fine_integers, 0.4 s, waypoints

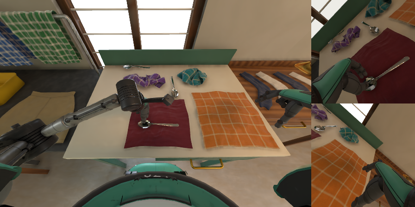R 335 -439 957, 0 0 -100, 100 1 0, 96, tips 15 -10 124, 24 102 126, 6 104 125, -10 40 66, -21 39 60. L 342 49 890, -25 0 -97, -97 3 25, 15, tips 15 -32 124, 23 -62 126, 7 -62 125, -10 -40 66, -22 -39 59. Base. Head 0 48. Camera 124 0 1302, 58 0 -81, 0 -100 0
33547,-43922,95677,-22113,-22302,3,9600,1501,-1020,12355,2368,10187,12560,603,10393,12526,-1031,3981,6589,-2132,3897,5960,34160,4925,88993,20519,-21151,-2681,1502,1481,-3163,12449,2346,-6160,12575,681,-6170,12527,-994,-3994,6639,-2167,-3876,5933,0,0,0,10,8393

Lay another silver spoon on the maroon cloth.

33872,-43503,95796,-21650,-22788,-47,9165,1499,-573,12493,2387,10237,12512,603,10151,12526,-1043,3991,6572,-2089,3857,5998,34438,5132,91093,20637,-21273,-2463,1654,1485,-3105,12448,2346,-6217,12576,680,-6225,12528,-998,-3985,6635,-2145,-3872,5933,18,-8,0,5,8394
